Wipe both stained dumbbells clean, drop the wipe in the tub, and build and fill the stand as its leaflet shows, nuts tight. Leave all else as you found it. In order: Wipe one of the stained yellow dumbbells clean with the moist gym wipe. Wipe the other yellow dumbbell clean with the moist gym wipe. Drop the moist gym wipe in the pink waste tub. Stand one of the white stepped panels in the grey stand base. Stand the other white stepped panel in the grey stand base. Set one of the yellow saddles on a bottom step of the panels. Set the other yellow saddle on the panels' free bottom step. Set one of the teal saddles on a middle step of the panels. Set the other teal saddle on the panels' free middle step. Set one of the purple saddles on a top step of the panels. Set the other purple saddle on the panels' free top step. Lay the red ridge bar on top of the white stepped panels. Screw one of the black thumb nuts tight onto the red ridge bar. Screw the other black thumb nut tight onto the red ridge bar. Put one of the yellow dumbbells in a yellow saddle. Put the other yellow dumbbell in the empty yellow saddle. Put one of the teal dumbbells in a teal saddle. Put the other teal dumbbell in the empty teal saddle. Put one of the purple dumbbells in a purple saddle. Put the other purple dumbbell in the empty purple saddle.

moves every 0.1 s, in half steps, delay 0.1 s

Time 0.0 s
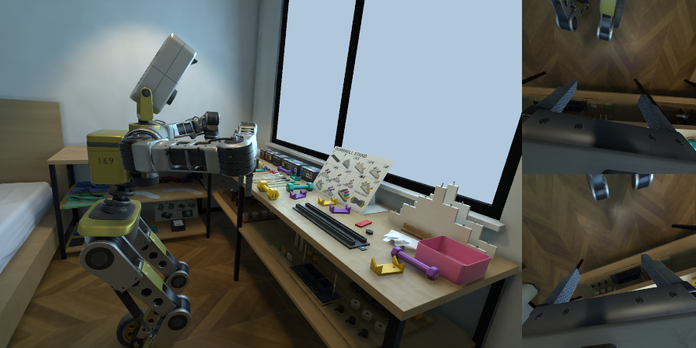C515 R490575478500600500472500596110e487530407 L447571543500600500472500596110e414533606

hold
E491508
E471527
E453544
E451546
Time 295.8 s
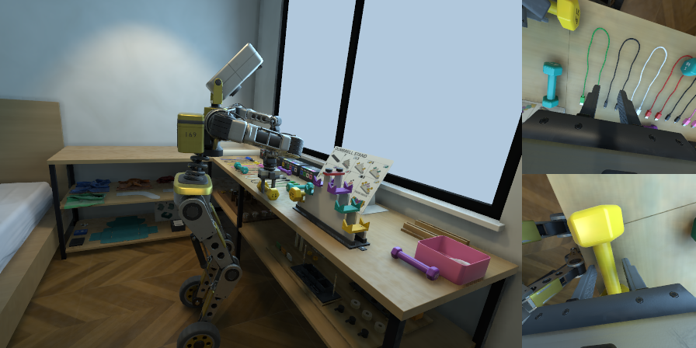C515 R517612586500600500592500538031e536538519 L523574644500600500455500590032e460511678

R500500500500500500476
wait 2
R500482500
R502460499
R508432492500504500500
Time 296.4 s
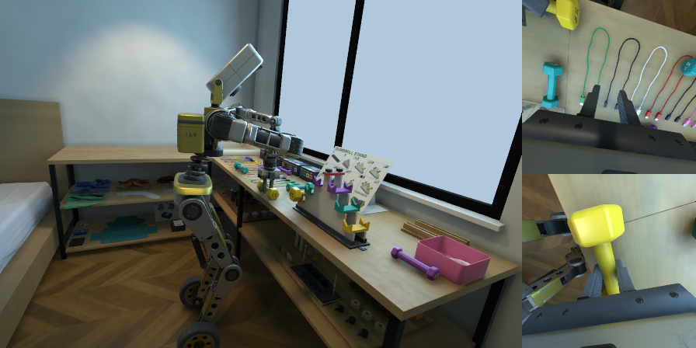C515 R517611586500600500592500538024e536538519 L523574644500600500455500590032e460511678

R514408479500510500500
R527406462500516500500
R536414450499518502500
R539420440499522502500
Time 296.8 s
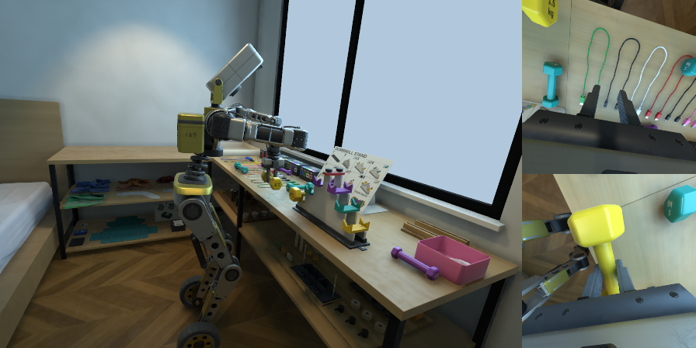C515 R522594580500600499596501530024e539529513 L523574644500600500455500590032e460511678

R539418438500524500500
R542422435499524502500
R545428433499526502500
R548434428499526502500
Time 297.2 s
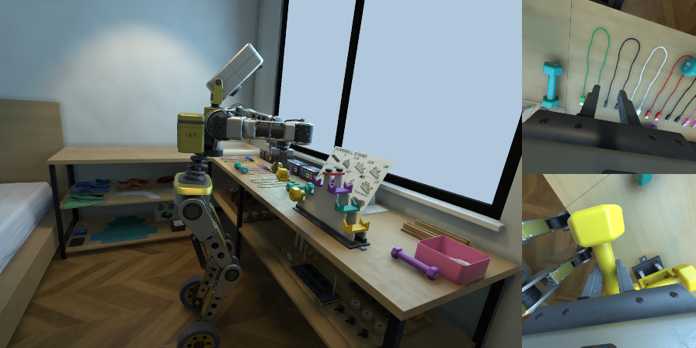C515 R531579566498600500599502512024e540520496 L523574644500600500455500590032e460511678

R551438427499528502500
R552446423499530502500
R554450421502530501500
R552452421501530502500
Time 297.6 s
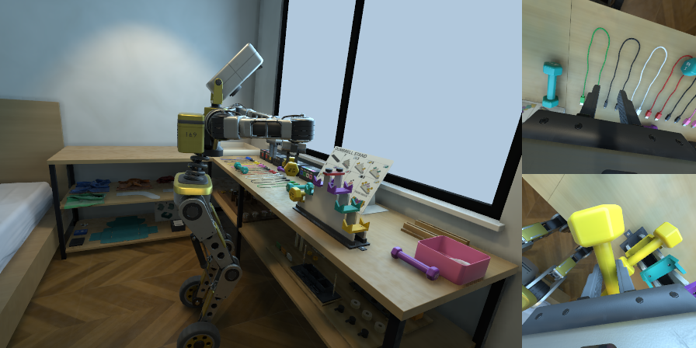C515 R542568549496600500599504490024e537515479 L523574644500600500455500590032e460511678

R552450421499530502500e471480438
R552450421499530502500e471480447
R552450423499530502500e472488451
R552450423500530500500e475492460 L500498500
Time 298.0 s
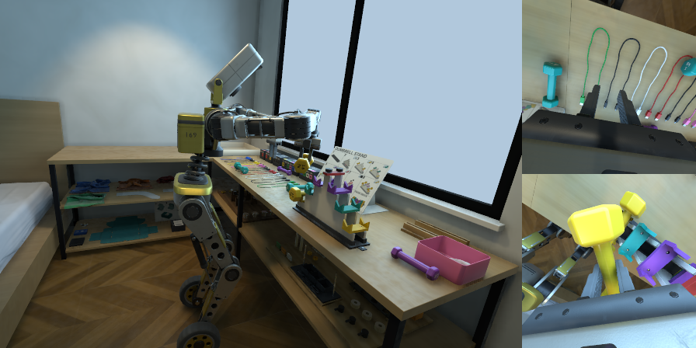C515 R554559531494600502594506467024e531513465 L523574644500600500455500590032e460511678

R552452421500530500500e474486464
R552452421501530502500e477484471
R552450423501530502500
R552450423502530501500
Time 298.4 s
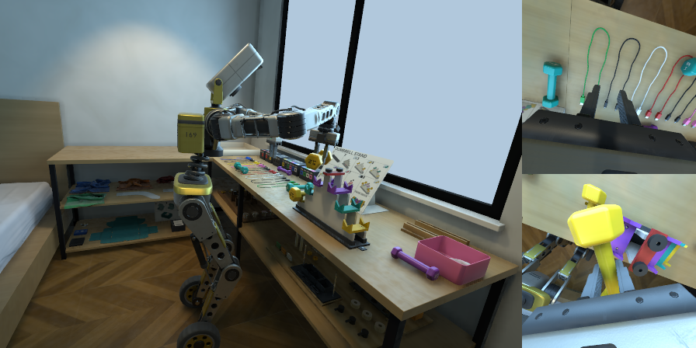C515 R566550513493600504584508446024e525510457 L523574644500600500455500590032e460511678

R552454423502530501500
R552470423502530501500
R551488427500528500500
R547514432500526500500
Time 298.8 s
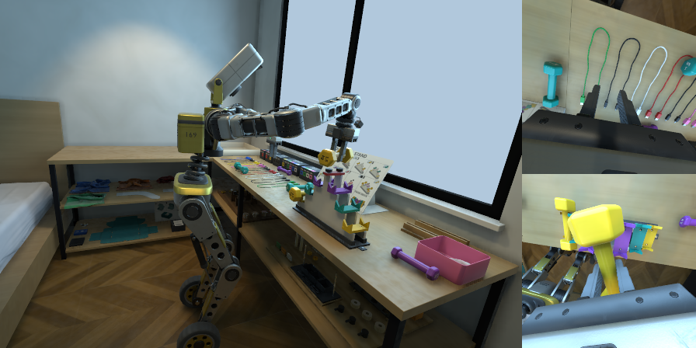C515 R578544496494600507569510428024e523509454 L523574644500600500455500590032e460511678

R544536437502524501500
R541554441500524500500
R538564444500522500500
R537570446500520500500
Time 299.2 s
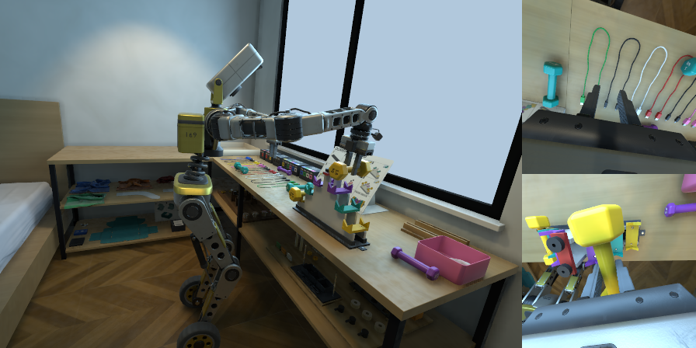C515 R587555481494599509554511417024e523512453 L523574644500600500455500590032e460511678

R534572449500520500500
R527574462500516500500
R519574476500510500500
R509576490
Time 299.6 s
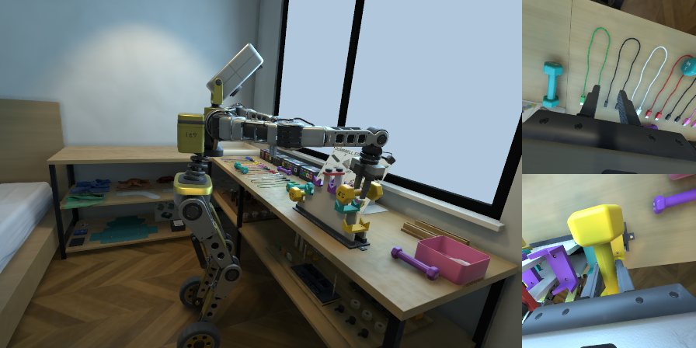C515 R594573471495599511542512410024e525519455 L523574644500600500455500590032e460511678

R502574501
R499556504500500500500e508520508
R499534504e506510508
R499510502e501504502
